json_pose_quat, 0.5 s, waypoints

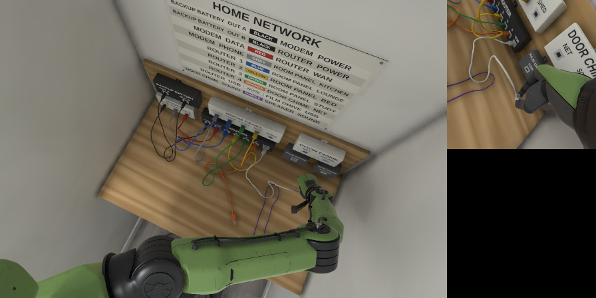R 140 -653 917, -18 -8 -98, 96 -25 -15, 2, tips 15 35 124, 17 59 125, 7 45 63, -10 43 56. Base. Camera 60 -302 2063, 29 -11 -95, -37 -93 -1
{"arm": {"position": [0.140, -0.653, 0.917], "rotation": [0.022, -0.785, -0.611, 0.097], "gripper": 0.002, "thumb": [0.015, 0.035, 0.124], "index": [0.017, 0.059, 0.125], "middle": [0.007, 0.045, 0.063], "ring": [-0.010, 0.043, 0.056]}, "base": [0.000, 0.000, 0.000]}

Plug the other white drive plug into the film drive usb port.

{"arm": {"position": [0.184, -0.598, 0.975], "rotation": [0.082, -0.637, -0.764, -0.060], "gripper": 0.000, "thumb": [0.019, 0.062, 0.112], "index": [0.021, 0.033, 0.113], "middle": [0.007, 0.044, 0.064]}}
